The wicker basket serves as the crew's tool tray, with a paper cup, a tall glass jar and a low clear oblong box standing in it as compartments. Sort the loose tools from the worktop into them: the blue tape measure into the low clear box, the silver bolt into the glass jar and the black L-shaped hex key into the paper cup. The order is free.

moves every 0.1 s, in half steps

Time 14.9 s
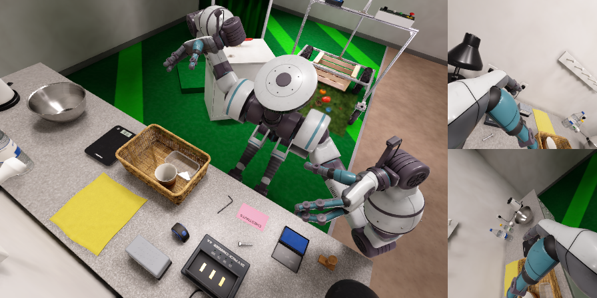C552 R472619447453530417426538556119t521486652i530630654m506630655e481631573 L570625324415539536537497593119t521513652i530370654m506370654e672710317

hold
R500498500 L500498500
R500490502e498492500 L500490502e516484508
R502482502e498482500 L502480502e528470513
R502472502e500470502 L504470502e530460515
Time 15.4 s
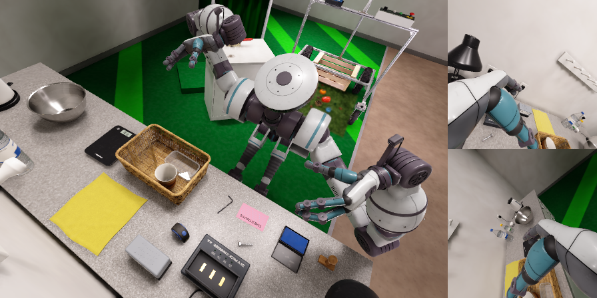C552 R472617447453530417426538556119t521486652i530630654m506630655e481629573 L570623324415539536538497593119t521513652i530370654m506370654e675707318

R502464502e502462502 L502464502e526456513
R500456502e502456504 L500454500e522448511
R500450500e504452504 L500450500e520442511
R500446500e506450502 L500444502e516440508
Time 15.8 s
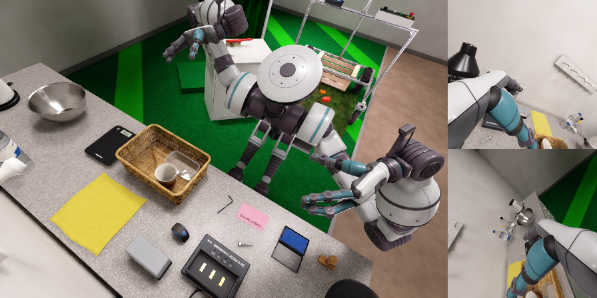C552 R472608447453530417426538556119t521486652i530630654m506630655e481620574 L570614325415539536538497593119t521513652i530370654m506370654e679695320

R500450500498500500500e506454502 L502450502e512448508
R500456500e504458504 L502456500498500502500e510456508
R500460500e504458504 L500460498e510458508
R500462500e504458504 L500460500e510456508
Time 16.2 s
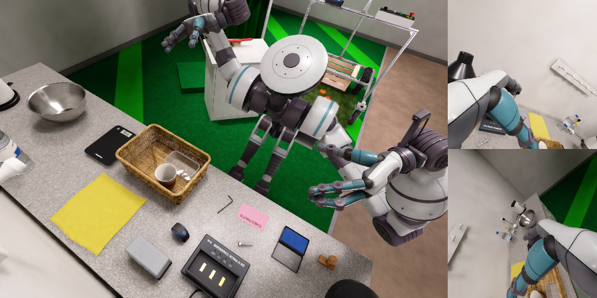C552 R472598447453530417426538556119t521486652i530630654m506630655e483611574 L571604325415538536538498593119t521513652i530370654m506370654e681685322

R500458500e504456504 L500458500e508454508
R502456502500500502500e504454504 L500456500e508452506
R500456502e504454504 L500456500e508452508
R500456502e506454506 L502456502e508452508
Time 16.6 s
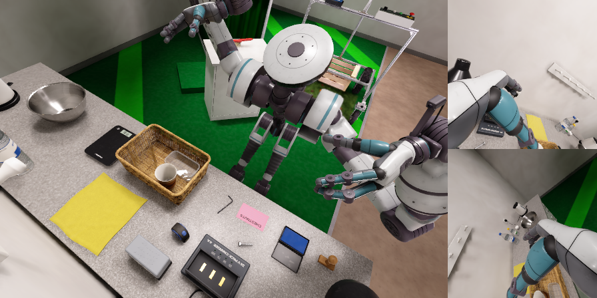C552 R472589447452529417426538556119t521486652i530630654m506630655e484601575 L570594325415538536538498593119t521513652i530370654m506370654e683675323

R500454502e508452506 L502454502e508450508
R502456502e506452506 L500454500e508450508
R502456500e506452506 L500454500e508450508
R500458500e506452506 L502458500e508454508
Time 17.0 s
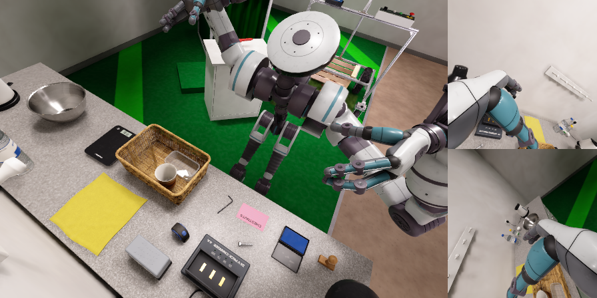C552 R472579448452529417426537556119t521486652i530630654m506630655e485591576 L571584325415538536538498593119t521513652i530370654m506370654e685664325

R500456502498500500500e506452506 L502456502e508454510
R502454502e506450508 L500454502e508450510
R500456502e508446508 L500454502e508450512
R500458502e510444510 L502458502e512452514
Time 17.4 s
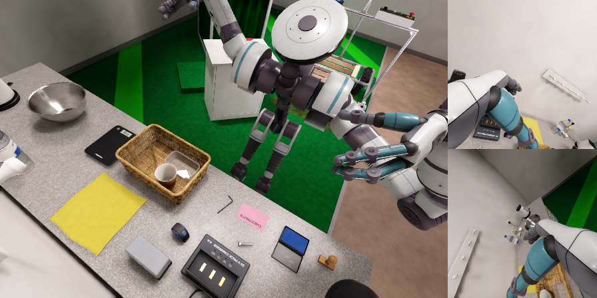C552 R473571448452529417426538556119t521486652i530630654m506630655e487580577 L571576326415538536538498593119t521513652i530370654m506370654e686654327

R502456502e510444510 L502454502498500500500e512450516
R502456502e512442510 L502456500e512450516
R500454500e512440510 L500456500e512450516
R500458500e514440510 L500458500e513452518
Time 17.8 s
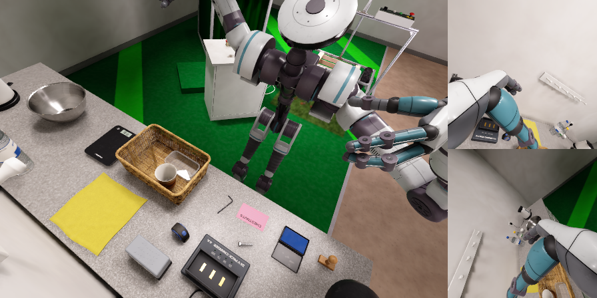C552 R473560448452529417426538556119t521486652i530630654m506630655e490567580 L571565326415538536538499592119t521513652i530370654m506370654e689644330

R500462500e514440510 L500460500e513454520
R498464500e514438512 L500466498e515456522
R498472498e514434510 L498474496e519460527
R498482494502500500500e512442506 L496484494502498500500e517468526
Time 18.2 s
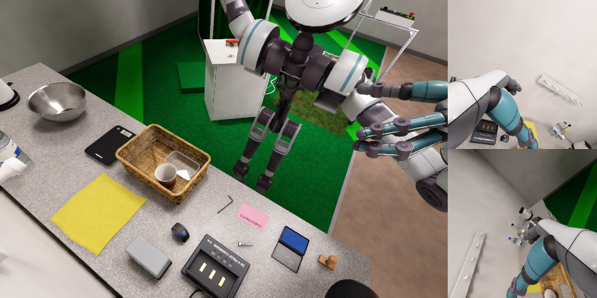C552 R472553448452529417426538556119t521486652i530630654m506630655e493554582 L571559326415538536538499592119t521514652i530370654m506370654e692634335

R496492492e506462500 L496496492e512480516
R494502492502500498500 L496508490502498498500
L498502494
L498498500500500500500
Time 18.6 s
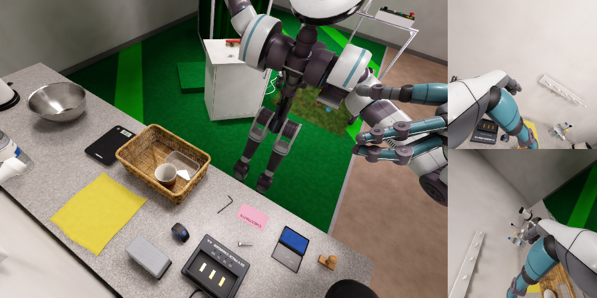C552 R471553446453531417427538556119t521486652i530630654m506630655e493549581 L570559324415538535537497593119t521514652i530370654m506370654e693632337

R502496504
hold
L504494504
Li498500500m500510500
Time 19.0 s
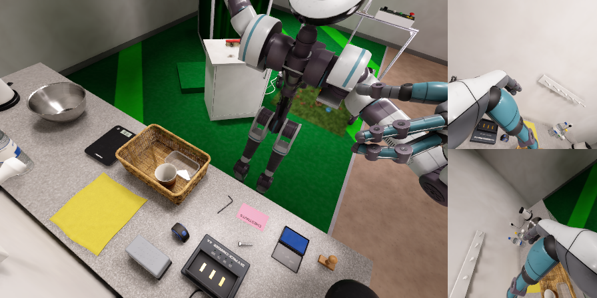C552 R472552447452530417426538556119t521486652i530630654m506630655e493549581 L570558324415538536537497593119t521514652i530370654m506370654e693632337

Li496500500m500537493
Li493500499m501564468
Li494500499m502559450
Lm503533450
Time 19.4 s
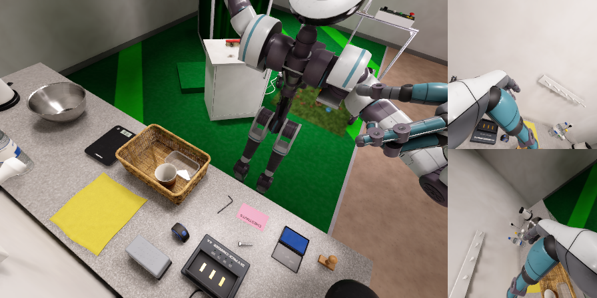C552 R471552446452530417426538556119t521486652i530630654m506630655e493549581 L570558324415538536537497593090t521514652i523371653m507435623e693632337

hold
hold
Lm500501497
Li500502501
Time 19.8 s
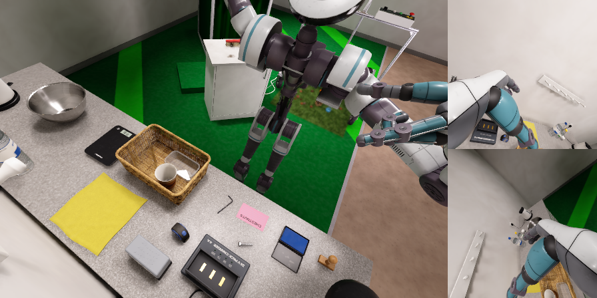C552 R472552447452530417426538556119t521486652i530630654m506630655e493549581 L570558324415538536537497593085t521514652i522371653m508445594e693632337

L498506498500500498500t500497501i499511502
L494518498500498496500t500493502i499514502
L492538498500496494500t500490501i500514501
L490556498498494492500t500489501i500511500
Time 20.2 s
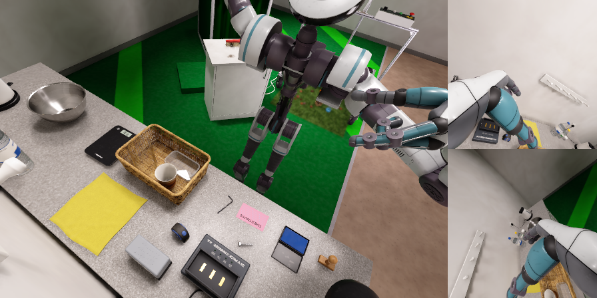C552 R471552447452530417426538556119t521486652i530630654m506630655e493549581 L569562324415541534536496593071t522507654i521385655m508446594e694633337

L488574498498492488500t500490500i500510500
L486588502498490486500t500490499i500510494
L486596502498488484500t499491500i501510489
L486598502496488484500t500491499i503510484
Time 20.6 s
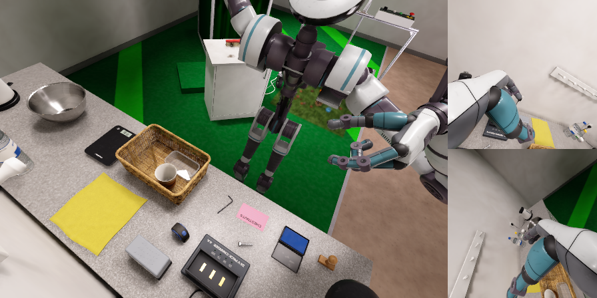C552 R471552447453530417426538556119t521486652i530630654m506630655e493549581 L566578323417548529530495595052t522495653i522399651m508446594e700636341

L484598500496488484500t500491495i503509486
L484602500495488482500t502489487i502509492
L482604501495488482500t502489482i501509497
L482604501495488482500t502491485i501505499
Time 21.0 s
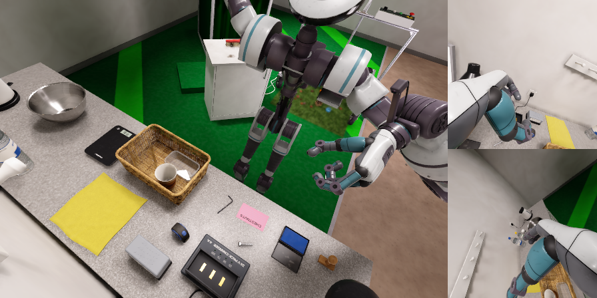C552 R472552447453530417426538556119t521486652i530630654m506630655e493549581 L563600323421558520521495598032t523481645i525411635m508446594e704639344

L484604502495488482500t501492492i501505500
L484602502497488482500t500491497i500504500
L484600502498488484500t500492499
L482602501496488484500t500496500i500502500
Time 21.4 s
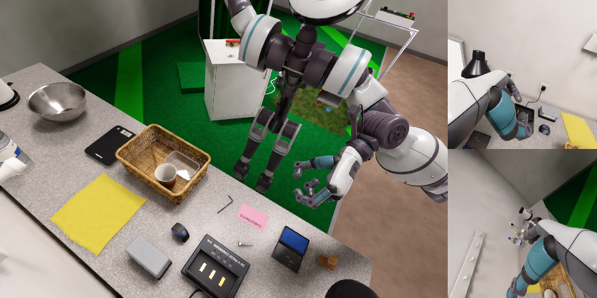C552 R472552447452530417426538556119t521486652i530630654m506630655e493549581 L560625323428569511511496599016t524469633i526418635m508446593e703644345

L482602501495486482500
L482602503495486482500t500498500
L482602501495488482500t500501500i500501500m500500499
L482602501495488482500t500499499i500503499m500500498
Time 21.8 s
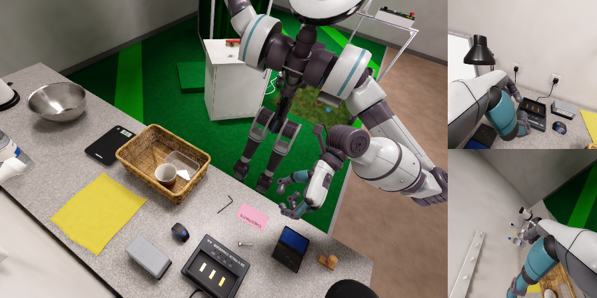C552 R471552447452530417426538556119t521486652i530630654m506630655e493549581 L556647323436577502501498600013t524466633i526419635m508446593e697652344

L482602503498488484500t500499500i500499500m501500500
L482604503498488484500t500499500i500501500
L482606501495488482500t500499501i500499501m500500501
L482606501495486482500
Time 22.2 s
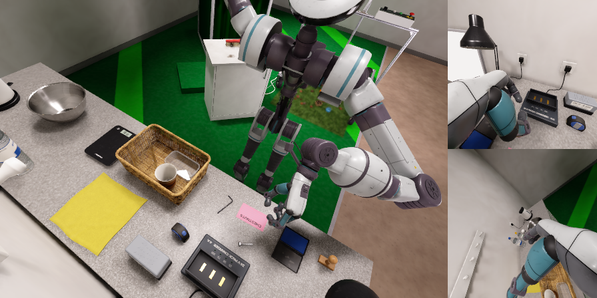C552 R472552447452530417426538556119t521486652i530630654m506630655e493549581 L553667323445583496494500600012t524466633i526420635m509446593e690662344

L482604501495486482500t500499500i500499500
L482602501495488482500
L484596500496488484500
L486594502496488484500
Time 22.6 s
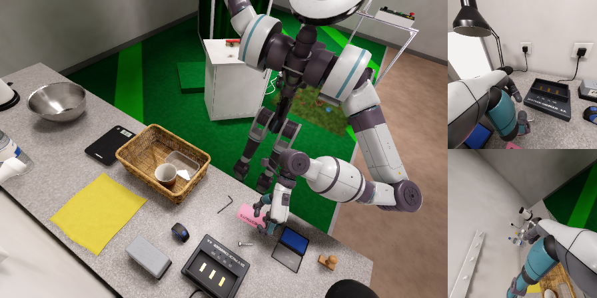C552 R471552447452530417426538556119t521486652i530630654m506630655e493549581 L550692322457590488484505599012t524465633i526419635m508446593e681672345

L486588502496490486500e463492481
L486580500498490488500e467450459
L490564496498492490500e469442459
L494546500500494492500e475466475
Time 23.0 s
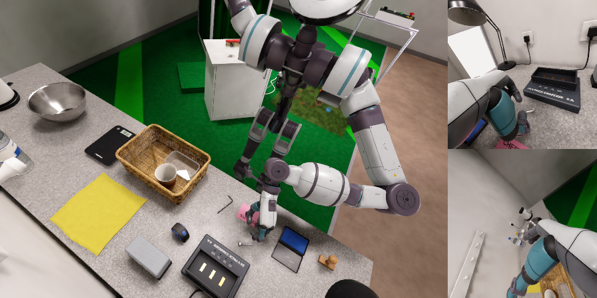C552 R472552447452530417426538556119t521486652i530630654m506630655e493549581 L547709322467593483478510597012t524465633i526419635m508446593e673667340

L498526500500498494500e484482486
Le492492494
hold
hold
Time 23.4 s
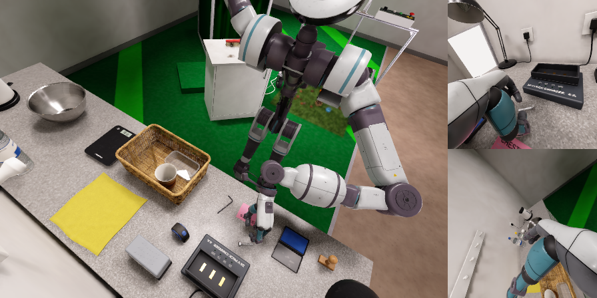C552 R472552447452530417426538556119t521486652i530630654m506630655e493549581 L547712322469593482477510597012t524465633i526419635m508446593e671665338

hold
L500502498
L500506492502500500500
L499516482504500502500
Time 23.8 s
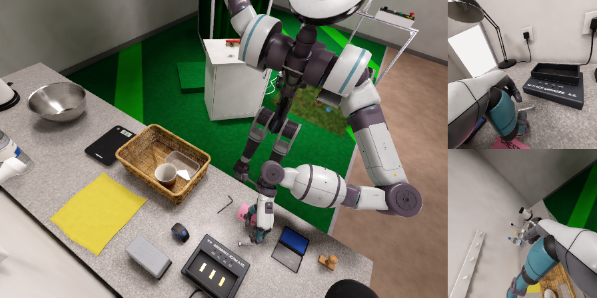C552 R471552447452530417426538556119t521486652i530630654m506630655e493549581 L547713322469594483477510597012t524465633i526419635m508446593e671665338

L499526470506500502500
L499536464506500502500
L497540462506500502500
L497542470506500502500
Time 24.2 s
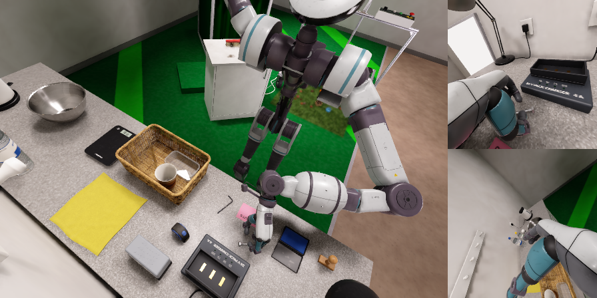C552 R472552447452530417426538556119t521486652i530630654m506630655e493549581 L547720315468594487477505597012t524465633i526419635m508446593e673665339

L499540480
L500536492
L500530498
L500522500
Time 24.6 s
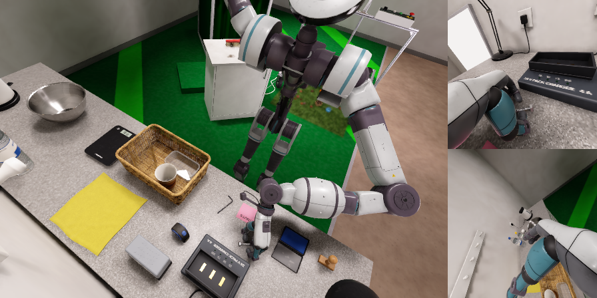C552 R472552447452530417426538556119t521486652i530630654m506630655e493549581 L546728312468594489477503597012t524465633i526419635m508446593e673668340

L500516500
L500512500
L502512498
L502512498
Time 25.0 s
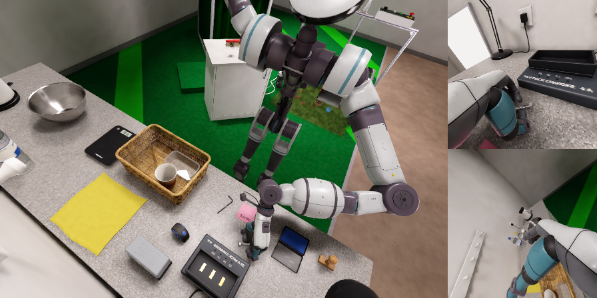C552 R472552447452530417426538556119t521486652i530630654m506630655e493549581 L546729313467594489477503597011t525464632i526419635m508446593e673668340

Lt499501502
hold
Lt498502503
Lt498501502i500502500
L500508498t499497502i501505500
